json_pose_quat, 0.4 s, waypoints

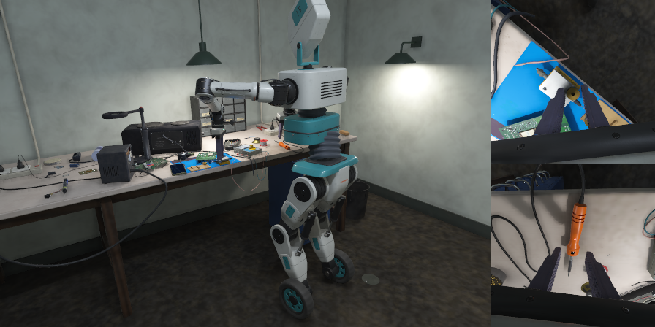R 425 -227 78, 36 -14 -92, 37 93 0, 46. L 457 261 49, 0 1 -100, -60 80 0, 31. Base. Camera -920 1299 566, 71 -63 -31, -67 -74 -4
{"right": {"position": [0.425, -0.227, 0.078], "rotation": [0.192, 0.185, 0.963, -0.036], "gripper": 0.046}, "left": {"position": [0.457, 0.261, 0.049], "rotation": [0.003, -0.316, 0.949, 0.002], "gripper": 0.031}, "base": [0.000, 0.000, 0.000]}

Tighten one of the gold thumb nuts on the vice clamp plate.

{"left": {"position": [0.457, 0.261, 0.050], "rotation": [0.002, -0.696, 0.718, 0.000]}}
